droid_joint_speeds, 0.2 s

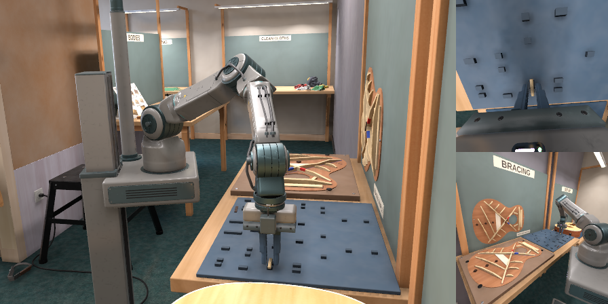R joints 42 62 -44 77 46 59 14, 307 -570 31, 0 0 -100, 95 -31 0, 15. Torso joints 564. Base. Camera 134 -1399 482, 10 97 -24, 99 -11 -3

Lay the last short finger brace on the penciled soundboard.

[0.00, 0.00, 0.00, 0.00, 0.00, 0.00, 0.00, 1.00, 0.000, 0.000, 0.000, 0.00]
